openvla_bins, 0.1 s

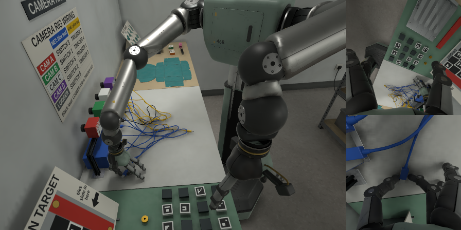R -221 263 935, 6 78 62, 100 -1 -8, 18, tips 0 -19 144, 23 87 140, 0 17 146, -23 87 141. L 162 180 493, 5 79 62, -90 30 -32, 126, tips 0 76 145, 23 -101 131, 0 -74 146, -23 -103 129. Base. Camera 791, -5 -78 -62

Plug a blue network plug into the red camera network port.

128 128 128 128 128 128 42 128 127 128 128 133 125 128 128 128 128 131 126 128 128 128 128 128 128 255 128 128 128 128 128 128 128 128 128 128 128 128 128 128 128
